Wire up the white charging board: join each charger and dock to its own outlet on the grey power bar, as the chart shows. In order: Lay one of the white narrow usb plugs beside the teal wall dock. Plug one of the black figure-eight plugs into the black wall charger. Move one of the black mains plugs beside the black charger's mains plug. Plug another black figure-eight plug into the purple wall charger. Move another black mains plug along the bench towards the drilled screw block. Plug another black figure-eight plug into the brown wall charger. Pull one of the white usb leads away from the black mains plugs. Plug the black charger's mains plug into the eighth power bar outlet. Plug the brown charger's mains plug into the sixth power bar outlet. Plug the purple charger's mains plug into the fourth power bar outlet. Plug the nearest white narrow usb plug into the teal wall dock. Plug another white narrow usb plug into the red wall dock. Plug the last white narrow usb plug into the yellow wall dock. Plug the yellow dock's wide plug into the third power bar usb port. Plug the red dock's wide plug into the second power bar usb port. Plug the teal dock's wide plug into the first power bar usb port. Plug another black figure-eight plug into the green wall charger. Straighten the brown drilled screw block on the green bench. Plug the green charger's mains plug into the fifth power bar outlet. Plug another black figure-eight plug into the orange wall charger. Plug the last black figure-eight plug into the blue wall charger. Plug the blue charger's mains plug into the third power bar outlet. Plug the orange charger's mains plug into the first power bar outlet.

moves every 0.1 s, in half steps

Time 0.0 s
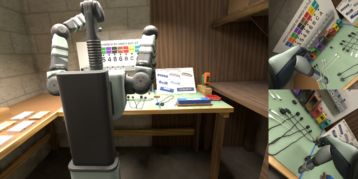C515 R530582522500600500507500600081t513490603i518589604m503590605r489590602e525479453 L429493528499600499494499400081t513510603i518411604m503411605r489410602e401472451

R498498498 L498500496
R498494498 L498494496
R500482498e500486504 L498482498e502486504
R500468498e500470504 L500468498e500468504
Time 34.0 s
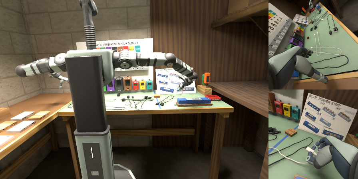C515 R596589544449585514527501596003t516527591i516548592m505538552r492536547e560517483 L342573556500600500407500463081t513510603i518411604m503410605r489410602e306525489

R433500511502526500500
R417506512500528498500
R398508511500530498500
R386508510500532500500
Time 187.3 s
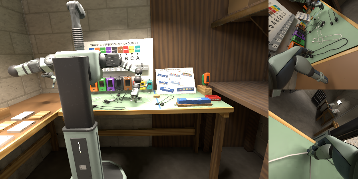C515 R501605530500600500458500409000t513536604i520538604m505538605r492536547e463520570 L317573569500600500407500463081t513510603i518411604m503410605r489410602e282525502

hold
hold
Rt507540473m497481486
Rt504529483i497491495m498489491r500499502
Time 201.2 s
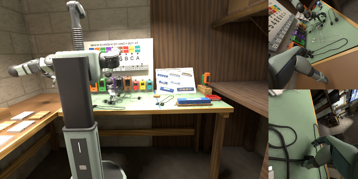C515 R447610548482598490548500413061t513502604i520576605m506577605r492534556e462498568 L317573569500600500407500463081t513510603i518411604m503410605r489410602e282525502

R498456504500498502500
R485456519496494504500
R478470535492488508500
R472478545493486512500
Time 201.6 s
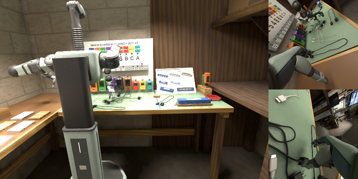C515 R444602553478597486553500415061t513502604i520576605m506577605r492534556e461492567 L317573569500600500407500463081t513510603i518411604m503410605r489410602e282525502

R474482543493486512500
R485488527
hold
R502498498500500502500
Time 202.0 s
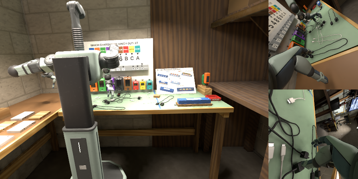C515 R441600558475595482557500418061t513502604i520576605m506577605r492534556e458491566 L317573569500600500407500463081t513510603i518411604m503410605r489410602e282525502

hold
hold
R500504494492490506500t500502500i500498500m500498500
R498510492485482513500t500506500i500494500m500495500
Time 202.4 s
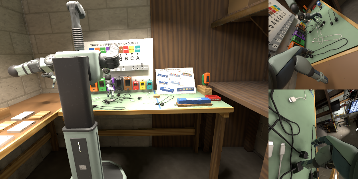C515 R440601557472593478561499421060t513503604i520575605m506576605r492534556e458491566 L317573569500600500407500463081t513510603i518411604m503410605r489410602e282525502

R495512490483478517500t500509500i500491500m500492500
R495510490483478517500t500506500i500495500m500490500
R497510488483478517500t500504500i500495500m500495500
R497512488481478517500t500504500i500496500m500496500
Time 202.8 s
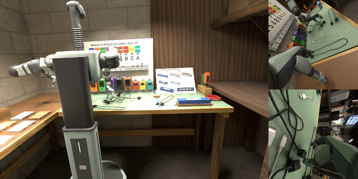C515 R439603555466586461573498432044t513510604i520568605m505567605r492534556e453496567 L317573569500600500407500463081t513510603i518411604m503410605r489410602e282525502

R495512488481478517500t500501500i500499500m500499500
R495510490481478519500t500511499i499495500m500494499r500500499
R495510490483478519500t499500500i500499500m500499500r500501500
R495514490483480517500t500504500i500497500m500497500r500501500
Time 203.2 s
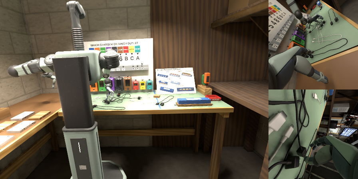C515 R437605552463575445583499444035t513516604i520564605m505563605r492534555e448501568 L317573569500600500407500463081t513510603i518411604m503410605r489410602e282525502

R498524492488488509500t500498500i500501500m500502500r500500501
R500534494t500499500m500501500
R502530498
R502520500502500500500
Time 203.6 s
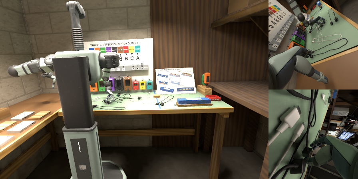C515 R437611552464572440585499447037t512515604i520565605m506564605r492534556e445508568 L317573569500600500407500463081t513510603i518411604m503410605r489410602e282525502

R496510502
R488504505
R494502502t501499500
R502502498
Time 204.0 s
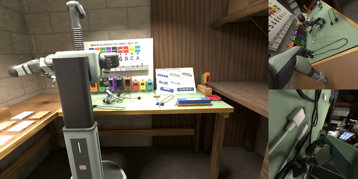C515 R436612553464572441585500447037t512514604i520565605m506564605r492534556e444510568 L317573569500600500407500463081t513510603i518411604m503410605r489410602e282525502

R506502496
hold
hold
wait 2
Rt500502500i500498500m500498500
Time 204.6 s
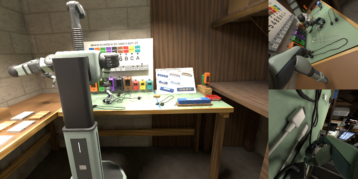C515 R436612553464572441585500447038t513514604i520565605m506564605r492534556e444510568 L317573569500600500407500463081t513510603i518411604m503410605r489410602e282525502

Rt500505500i500495500m500495500
Rt500509500i500492500m500491500
Rt500510500i500490500m500495500
Rt500504500i500495500m500495500
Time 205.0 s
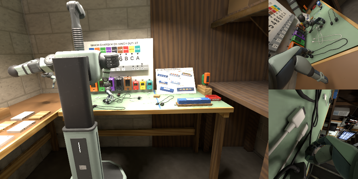C515 R436612553464572441585500447024t513521604i520558605m506557605r492534556e444510568 L317573569500600500407500463081t513510603i518411604m503410605r489410602e282525502

Ri500496500m500496500
Rt501514496i499493498m499492497r500500498
Rt503531487i498485494m499486493
R502496498t504535483i498484493m499485492r500500497
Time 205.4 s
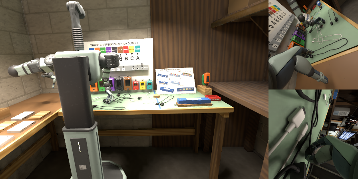C515 R436612553464572441585500447019t513523604i519555605m505555605r492534554e444510568 L317573569500600500407500463081t513510603i518411604m503410605r489410602e282525502

R506474498500498502500t503527489i499488496m500489495
R512448495t503525490r500500498
R523422489498492504500r500500498
R533408482498486508500t502523491i499488496r500500498
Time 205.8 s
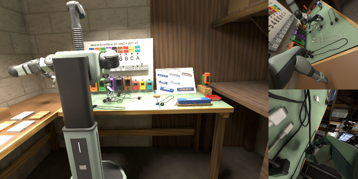C515 R439600551465571439587501451019t513524604i520556605m506556605r492534552e446500567 L317573569500600500407500463081t513510603i518411604m503410605r489410602e282525502

R543404474497478512500r500500498
R550408467495472514500t502524490i498487495r500500498
R554420463493468514500t502526489i498486495m499487494r500500498
R554432463491466516500t502527489r500500498e496438468
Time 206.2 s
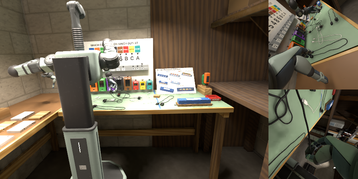C515 R449582545471566430595509469019t513524604i520555605m506555605r492534549e446481560 L317573569500600500407500463081t513510603i518411604m503410605r489410602e282525502

R550446467491464516500r500501498e507454476
R547456474491464516500e501464478
R543466482491464516500e495474482
R538472490489464515500e497484488
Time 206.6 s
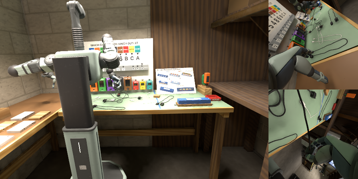C515 R458574540481559421598519490019t513524604i520555605m506555605r492535548e446472555 L317573569500600500407500463081t513510603i518411604m503410605r489410602e282525502

R532478498489464515500m499487495r500501499e502492494
R530482504489464515500e500496496
R528484509489464515500t502520493i498490497m499490496e494496496
R527488511487464515500t502518494i499491498m499491497e496500500
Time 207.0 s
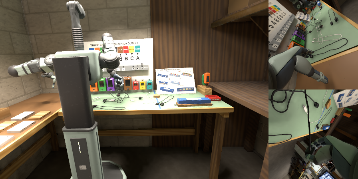C515 R465569541498550413594530516019t513524604i520556605m506556605r492536547e447471554 L317573569500600500407500463081t513510603i518411604m503410605r489410602e282525502

R525490513487466515500e502504504
R523492515487466515500t501518494i499490497e500506504
R523492517487464513500e498506504
R521494519487464511500e494508504
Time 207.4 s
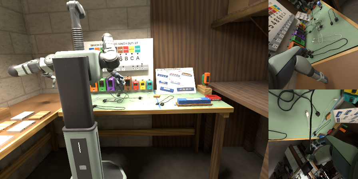C515 R470567545517542411584541535020t513523604i520556605m505556605r492536547e447471555 L317573569500600500407500463081t513510603i518411604m503410605r489410602e282525502

R519496519485464511500e498510506
R519496521485464511500t501520493m499490496e496510504
R519498523485466511500e494508504
R517498523485466511500e496508506
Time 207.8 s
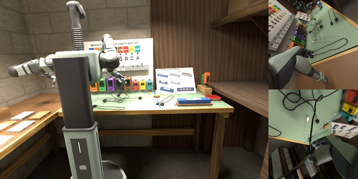C515 R474567550536534413570552549020t513524604i520556605m505556605r492536547e447473556 L317573569500600500407500463081t513510603i518411604m503410605r489410602e282525502

R517500523484464509500e500510508
R517500525484464509500t502520493i499489497e507514510
R517500525482464509500e498512506
R515500525482466507500
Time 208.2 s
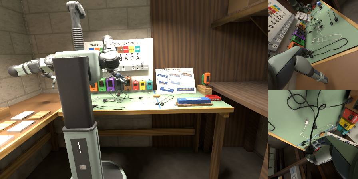C515 R478566556556526421552563558020t513524604i520556605m505556605r492536547e448475557 L317573569500600500407500463081t513510603i518411604m503410605r489410602e282525502

R515502525484466505500e488508503
R513502527484464507500e502510508
R513500527482464507500e502508506
R513500527482466505500e492506500
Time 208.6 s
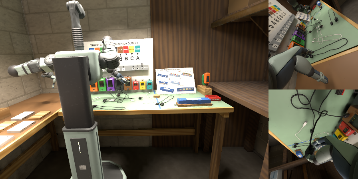C515 R481566561571521433537571560020t513524604i520556605m505556605r492536547e447476558 L317573569500600500407500463081t513510603i518411604m503410605r489410602e282525502

R513498527482466503500e486504499
R511496525482464503500e498504502
R511496525482464503500e508506506
R511498525482466501500e504504504
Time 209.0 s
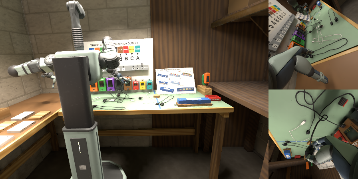C515 R484566569587514452518580557020t513524604i520556605m505556605r492536547e447477558 L317573569500600500407500463081t513510603i518411604m503410605r489410602e282525502

R509496528482466501500
R507494528482464501500
R503492528482464499500
R503490526482464499500e500498498
